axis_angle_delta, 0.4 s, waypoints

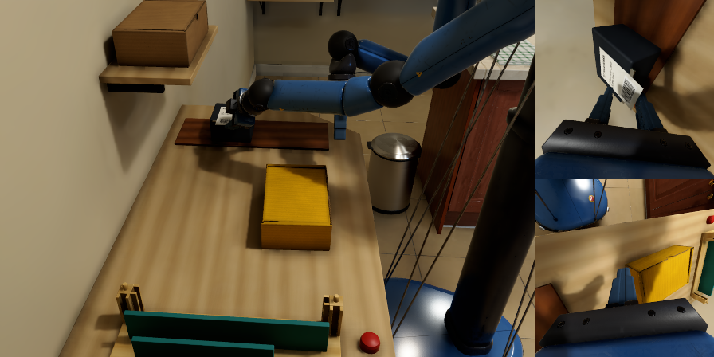R 370 -61 128, 5 47 -88, 10 88 47, 0. L 646 -228 102, 37 -69 -63, 10 70 -71, 41. Base. Camera 632 1013 755, -6 -82 -57, -100 7 0

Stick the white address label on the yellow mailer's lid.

right position: 0.0 0.0 0.0; gripper: 0.0
left position: 0.0 -0.1 0.0; gripper: 3.4
base: 0.0 0.0 0.0
